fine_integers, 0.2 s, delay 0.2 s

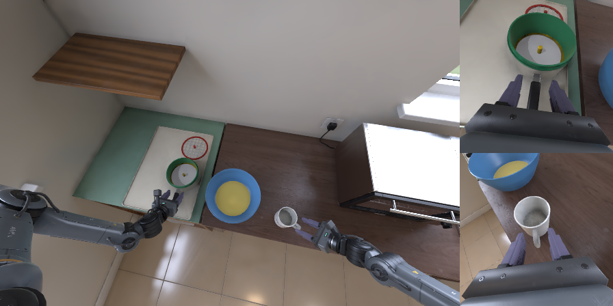R 362 -261 94, 28 65 -71, 92 -39 0, 46. L 350 318 64, 71 5 -70, 7 -100 0, 55. Base. Camera 221 16 908, 43 12 -89, 26 -97 0
36237,-26117,9434,-21399,-14135,-8859,4601,35001,31821,6411,-28728,-952,-11961,5526,0,0,0

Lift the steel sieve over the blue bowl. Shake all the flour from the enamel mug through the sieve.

35971,-26059,6682,-21496,-14043,-8915,4601,34998,31784,4815,-28745,-939,-11957,5526,-4,4,0
